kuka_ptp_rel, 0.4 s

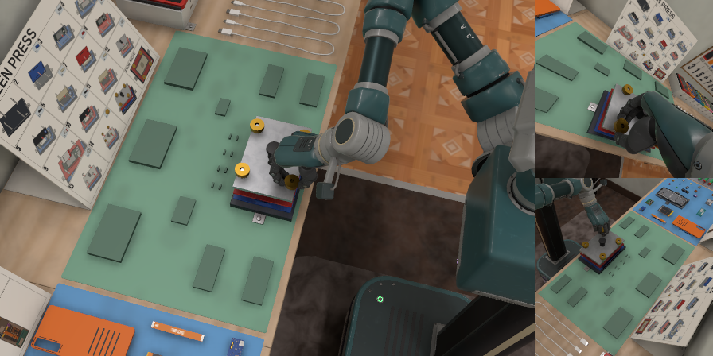R joints 122 35 -111 134 -107 82 -70, 424 -42 85, -1 0 -100, 98 -17 -1, 21, tips 14 28 124, 24 64 125, 6 64 124, -10 40 62, -21 39 56. Torso joints 589. Base. Camera 351 498 1051, 11 -48 -87, -97 -26 2

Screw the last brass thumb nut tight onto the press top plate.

PTP_REL {A1 0.91, A2 -14.17, A3 -2.52, A4 -13.87, A5 22.18, A6 14.55, A7 37.31}
GRIP(5.1)
SET_thumb({thumb_x 1.8, thumb_y 4.8, thumb_z -3.3})
SET_index({index_x -1.2, index_y -4.0, index_z -2.1})
SET_middle({middle_x 0.1, middle_y -2.6, middle_z -2.1})
SET_ring({ring_x 0.1, ring_y 0.0, ring_z -2.5})
SET_little({little_x -0.5, little_y -0.2, little_z -1.4})
